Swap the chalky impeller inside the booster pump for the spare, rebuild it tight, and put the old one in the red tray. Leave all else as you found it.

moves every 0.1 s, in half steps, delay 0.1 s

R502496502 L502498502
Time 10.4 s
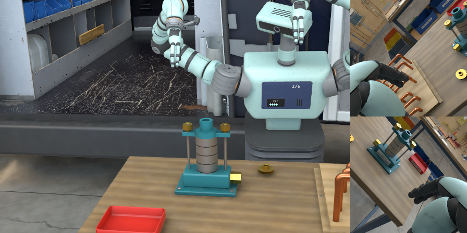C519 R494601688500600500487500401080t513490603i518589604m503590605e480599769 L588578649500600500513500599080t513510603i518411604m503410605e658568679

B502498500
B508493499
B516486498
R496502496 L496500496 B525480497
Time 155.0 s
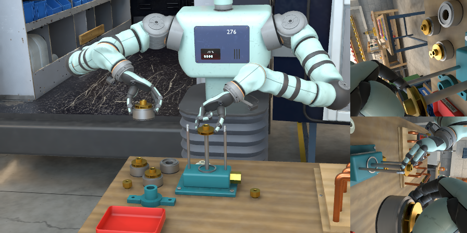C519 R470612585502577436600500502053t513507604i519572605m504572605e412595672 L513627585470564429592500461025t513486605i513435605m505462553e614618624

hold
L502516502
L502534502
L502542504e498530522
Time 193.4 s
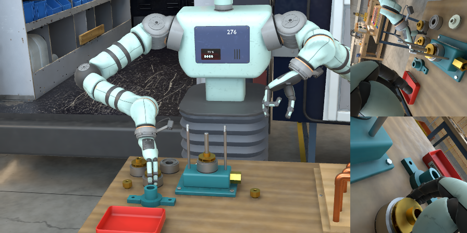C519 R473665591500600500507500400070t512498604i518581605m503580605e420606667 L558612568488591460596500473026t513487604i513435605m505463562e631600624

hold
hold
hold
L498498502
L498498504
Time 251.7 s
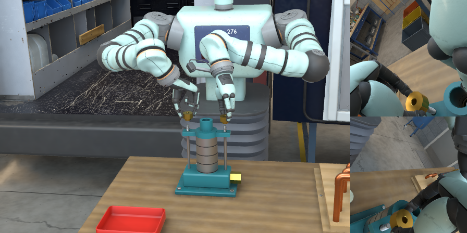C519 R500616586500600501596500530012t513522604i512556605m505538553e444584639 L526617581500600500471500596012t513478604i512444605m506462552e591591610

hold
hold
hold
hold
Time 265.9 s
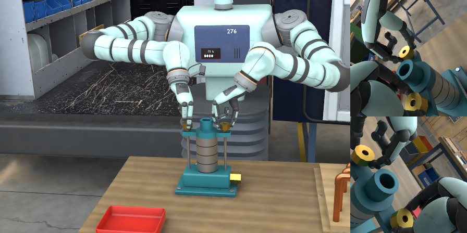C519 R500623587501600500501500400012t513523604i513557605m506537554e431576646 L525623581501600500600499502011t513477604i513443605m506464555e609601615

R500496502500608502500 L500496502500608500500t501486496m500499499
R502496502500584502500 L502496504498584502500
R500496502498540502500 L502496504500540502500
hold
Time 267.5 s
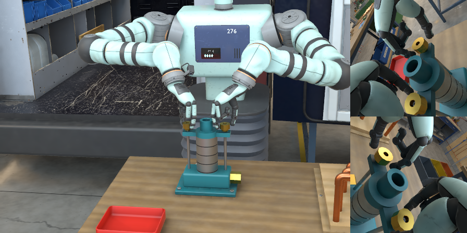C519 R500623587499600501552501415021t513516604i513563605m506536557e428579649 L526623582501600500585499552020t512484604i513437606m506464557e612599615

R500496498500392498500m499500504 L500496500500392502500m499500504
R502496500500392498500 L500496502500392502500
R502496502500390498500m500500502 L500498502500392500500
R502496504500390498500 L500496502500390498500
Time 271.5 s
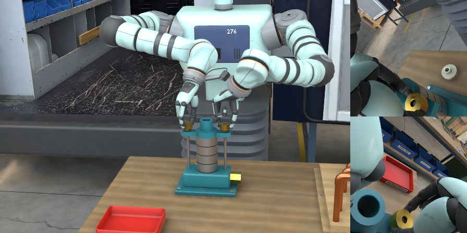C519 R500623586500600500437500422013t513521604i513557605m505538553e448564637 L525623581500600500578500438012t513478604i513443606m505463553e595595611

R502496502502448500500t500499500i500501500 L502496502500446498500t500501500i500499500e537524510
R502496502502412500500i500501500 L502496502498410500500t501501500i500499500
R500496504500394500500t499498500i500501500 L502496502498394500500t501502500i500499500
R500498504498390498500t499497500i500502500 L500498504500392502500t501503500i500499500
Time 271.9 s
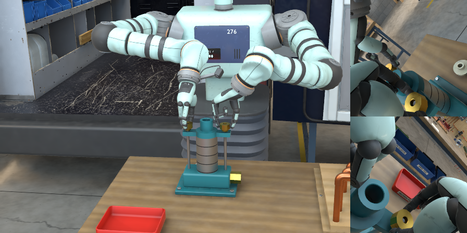C519 R500623586500600501482501402016t514520604i513559605m505538553e435573644 L526623581501600499598499483015t513479604i513440606m505463553e608599614

R500498504500390498500i500503500 L500498504500392502500t500505500i500496499m500500502e537502510
R498498502500392498500t500497500 L500496502500392502500m500500505
R498498500500392498500i500501500 L500498502500392502500t499503500m500501507
R500496500500392498500t500499500m500500501 L500498502500392500500i499499500m500501506
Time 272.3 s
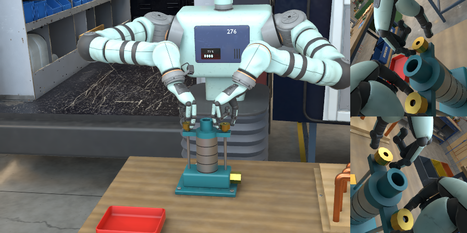C519 R500623587499600501553501415020t513517604i513562605m505538553e427578649 L526623582501600500585499553020t513483604i513438605m505463555e613598615

R502496500500392498500m500499505 L500496502500392500500m500500505e450474481
R502498500498392498500i500501500m500499506 L500496502500392500500i500501500
R502498502500392498500m500499506 L500496502500392500500
R502496504500398498500m500500504 L500496502498398500500
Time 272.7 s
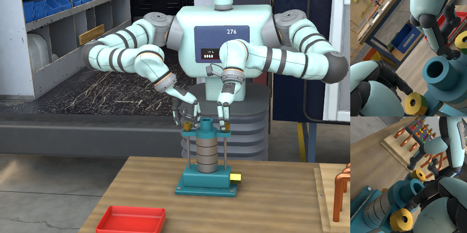C519 R499623586500600500598501481020t513516604i513562605m505537557e433585646 L525623582500600501519499598021t513484604i512437605m506464561e604592611

R504496504498436500500m500500503 L502494502498438500500
R504496504 L502494504500478500500
hold
R502496504500500502500 L502496504
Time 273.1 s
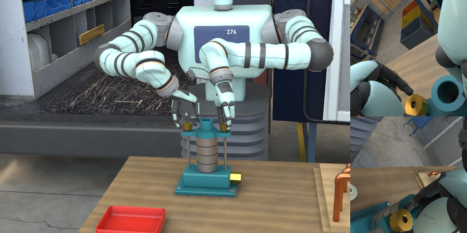C519 R500623586501600500596499529021t513516604i513563605m505536562e442585640 L525623581500600500471500596021t513484604i513437605m505463562e593582608

hold
Rt500503500i500497500 Lt500498500i500502500
Rt500508500i500492500 Lt500492500i500508500
Rt500502500i500498500 L502498502500502500500t500499500i500502500
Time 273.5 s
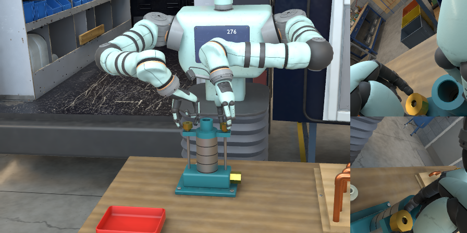C519 R500623587500600500596500530020t513517604i513562605m505536562e443585640 L525622581500600500470500596021t513484604i513438605m505463562e593582608

R502496502500502500500t500507499i500493499m500500499 Lt500494499i500506499m500500499
Rt500502499i500496499m500500501 L502496504500502500500t501489498i501510498m500500497
R500498502500506500500t500508498i501490498m500500499 L500496502500506500500t501484496i502515496
R500498502500518500500t501514496i502486496m500500497 L500496502500518500500m500500497
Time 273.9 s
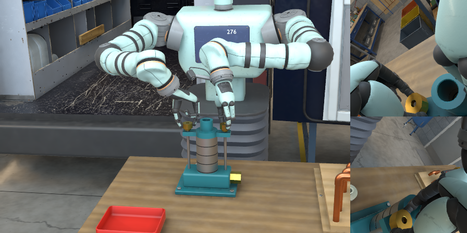C519 R500623586500600500596500529013t513521604i513558605m505536562e443585640 L525623582500600500472500596013t513479604i513443605m506463561e594582608

R500496502500554500500t501515496i502484495m500500497 L502498504500554500500t501484496i502514496m500500497
R500498502500590502500m500500497 L502498504500590500500
R500498504500606500500m500500497 L502496504500604500500m500500497
R500496504498608500500t502515496 L502498502500608502500i502515495
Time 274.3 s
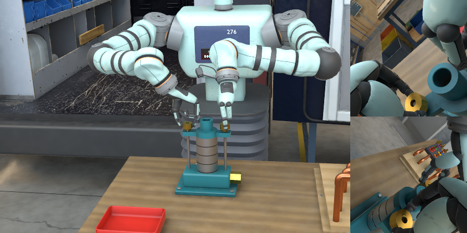C519 R500623586499600501599501489011t513522604i513556605m505536559e434585645 L525623582501600501511499599012t513478604i513443605m506463557e602591610

R500498502498608500500m500500497 L500498502500608502500
R500498502498608498500 L500498502500608502500t500486496m500500498
R500496504500608498500 L500498502500608502500e507520509
R500498504500608500500m500501498 L502498502500608500500
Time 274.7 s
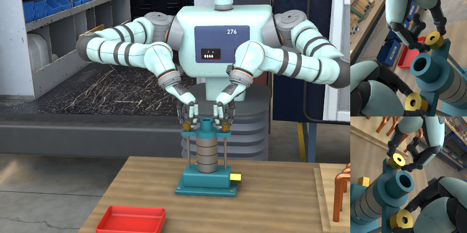C519 R500623586500600500559501419011t512522604i512556605m505536555e427577649 L525623582501600500580499559011t513477604i512443605m506463555e612598614

R500498502498608500500 L502498502500608500500m500499499
R500496502498608502500 L500496502500608502500
R500496502500608502500 L500496502500608500500e425484483
R500496502500600502500 L500496502500600500500
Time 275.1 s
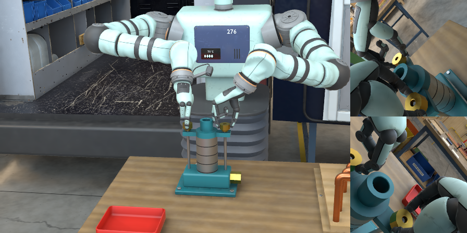C519 R500623586501600500481500402012t513523604i512557605m505537554e437569642 L525623581500600500598500481012t513477604i512443605m506462553e606598613

R500496502500562502500 L500496504500562500500
R500496504500522502500 L500496504500522500500
R500496504
hold
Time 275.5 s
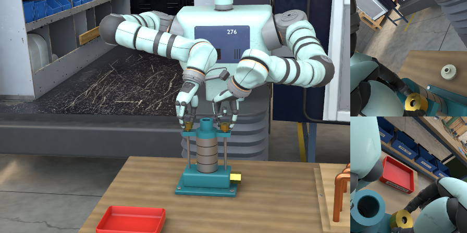C519 R500623586501600499437500422012t513522604i512556605m505537554e448563637 L525623581500600500577500437012t513477604i512443605m506462553e595595611

Rt501511497i502489497m500500499 L500496504498498500500t500490497i502512497
R500496504500494502500t500504499i500496499m500500499 L500496504498492500500t500496499i501504499
R500496504500482500500t500499500i500501500m500500501 L502496504500482500500t500501500i500499500
R500498504502446500500t500499500i500501500m500500501 L502496502500446500500t500501500i500498500
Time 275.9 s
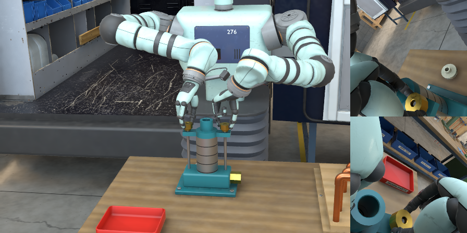C519 R500623586500600500440500420013t513521604i512557605m505537553e447563638 L525623581500600499580500440013t513478604i513442605m506462553e597595611

R500498504502410500500t500498500i500502500 L500498502500410500500t501502500i500499500
R500496504500396498500t499498500i500502500 L500498504500396500500t501502500i500498500
R500496504498392498500t499496500i500503500 L500496504500392500500t501503500i500497500e553510515
R500498502498390500500t500497500 L500496502500392502500t500502500
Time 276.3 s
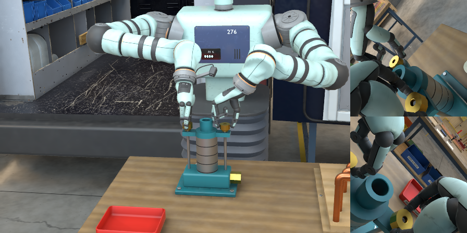C519 R500623587500600501503501400017t513519604i512560605m505537554e431574646 L526623582501600500600499503017t514480604i513439605m506462553e611599614

R500498500500390498500 L500498502500392502500t500503500i500499500m500501502
R500498500500392498500m500500502 L502498502500392500500t499503500m500500505
R498498500500392498500t500499500m500499505 L500496500500392500500m500500505e471480487
R500498500500392498500m500500505 L500496500500392500500m500500505
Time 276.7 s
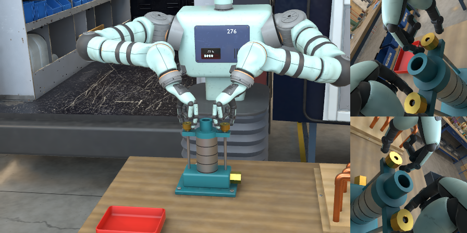C519 R500623587499600501576501435020t513517604i512562605m505537555e428580649 L526623582501600501565499576020t513483604i512438605m506463556e610595613

R502496500500392498500m500500505 L500496502500392500500m500501504
R502496502500392498500i501501500m500500504 L500498502500390500500i500499500m500501504
R504496504500398498500m500500502 L502496502498398500500
R504496504498436500500m500500502 L502494502498438498500
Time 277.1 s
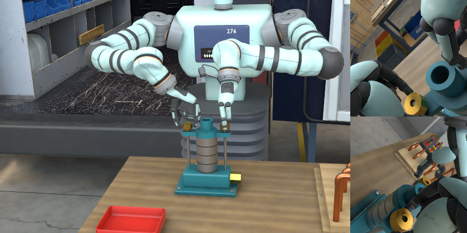C519 R499623586500600501600500501021t513516604i512562605m505537560e436584643 L525623582500600501498499600021t513484604i512438605m506464561e600588610

R504496504498478502500
R502496504 L502494504500496500500
L502496504
hold
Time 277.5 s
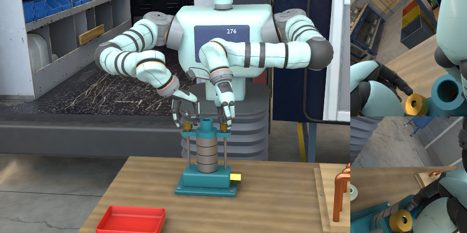C519 R500623586500600500595500530021t513516604i513563605m505537562e443584640 L525622581500600500471500596021t513484604i512437605m506464562e593581609

Rt500502500i500498500 Lt500498500i500502500
Rt500508500i500492500 Lt500492500i500508500
R502498502500502500500t500501500i500498500 L500498502500502500500t500499500i500503500
Rt500506499i500494499m500500499 Lt500494499i501506499m500500499
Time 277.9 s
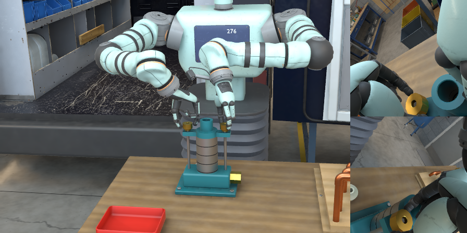C519 R500623586500600500596500530018t513518604i513561605m505537562e443584640 L525623581500600500470500596018t513482604i512439605m506464562e593581609

R500496504500502500500t500501500i500499500m500500501 L502496502500502500500t500501500i500502500m499500500
R500496502500506500500t501507499i501493499m500500499 L502496502500506500500t500501500i500503500
R502496502500518500500t501512497i501487497m500500497 L502496502500518500500t500497500i500503500
R500498502500554502500t502515496i502485496m500500497 L502498504500554500500t500490498i501509498m500500498
